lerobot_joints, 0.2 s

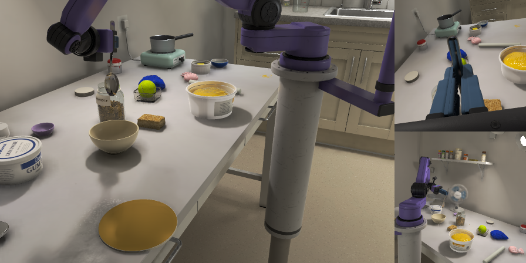R joints 8 -10 52 88 -55 100 -32, 460 -177 279, -51 -83 -22, -85 52 0, 10. Camera 573 745 462, -32 -84 -43, -94 35 0
{"j1.pos": 7.6, "j2.pos": -10.2, "j3.pos": 52.1, "j4.pos": 88.4, "j5.pos": -55.0, "j6.pos": 100.0, "j7.pos": -32.1, "grip.pos": 11}

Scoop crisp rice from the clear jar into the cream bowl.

{"j1.pos": 11.3, "j2.pos": -7.8, "j3.pos": 47.7, "j4.pos": 88.2, "j5.pos": -54.9, "j6.pos": 98.3, "j7.pos": -36.8, "grip.pos": 0}
